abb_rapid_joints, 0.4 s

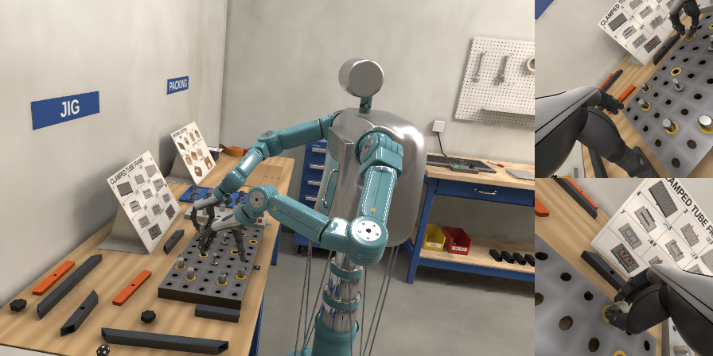R joints 71 15 -98 75 32 -66 89, 556 -74 70, 1 -1 -100, 99 -17 1, 16, tips 15 31 124, 24 62 126, 7 62 126. L joints 24 56 -26 113 51 -65 16, 462 300 168, 0 0 -100, -94 34 0, 96, tips 15 12 123, 21 -106 124, 4 -106 125. Torso joints 429. Base. Camera 442 1331 733, -8 -95 -30, -99 5 10
T_ROB_R: MoveAbsJ [70.6,15.3,-98.4,75.2,32.1,-66.1,89.1], vmax, fine, tool0;
T_ROB_R: g_MoveTo 16.2;
T_ROB_R: Set_thumb [15.3,30.7,124.5];
T_ROB_R: Set_index [24.1,61.9,125.5];
T_ROB_R: Set_middle [6.8,62.0,125.6];
T_ROB_L: MoveAbsJ [24.1,56.5,-26.1,113.4,51.2,-65.0,15.7], vmax, fine, tool0;
T_ROB_L: g_MoveTo 96.0;
T_ROB_L: Set_thumb [15.2,12.0,123.1];
T_ROB_L: Set_index [21.2,-105.6,124.2];
T_ROB_L: Set_middle [4.1,-106.2,125.3];
Set_torso [429.0];
Set_base [0.0,0.0,0.0];

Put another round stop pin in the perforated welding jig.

T_ROB_R: MoveAbsJ [69.5,14.8,-98.6,73.5,31.2,-64.9,89.2], vmax, fine, tool0;
T_ROB_R: g_MoveTo 1.4;
T_ROB_R: Set_thumb [16.2,44.5,120.5];
T_ROB_R: Set_index [22.8,55.3,123.6];
T_ROB_R: Set_middle [6.4,55.1,122.8];
